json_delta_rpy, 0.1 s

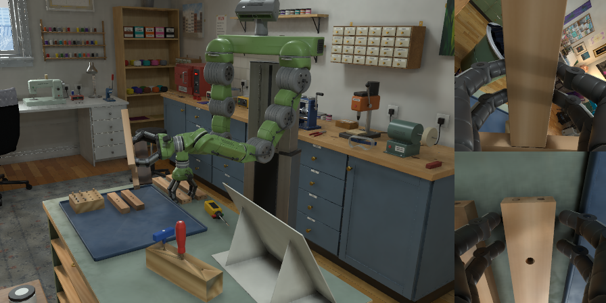R 372 -183 17, 0 0 -100, 94 -35 0, 62, tips 18 -39 147, 18 38 147, -18 39 146, -18 -39 147. L 730 -99 332, 77 -63 -11, -31 -51 80, 42, tips 18 30 144, 18 -29 144, -18 -29 144, -18 29 145. Base. Camera 1688 1002 747, -78 -56 -28, -58 81 2

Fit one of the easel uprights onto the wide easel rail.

{"right": {"grip": 0.42, "thumb": {"thumb_x": 0.0, "thumb_y": 2.6, "thumb_z": 0.0}, "index": {"index_x": 0.0, "index_y": -2.7, "index_z": 0.0}, "middle": {"middle_x": 0.0, "middle_y": -2.6, "middle_z": 0.0}, "ring": {"ring_x": 0.0, "ring_y": 2.7, "ring_z": 0.0}}, "left": {"grip": 0.22}}
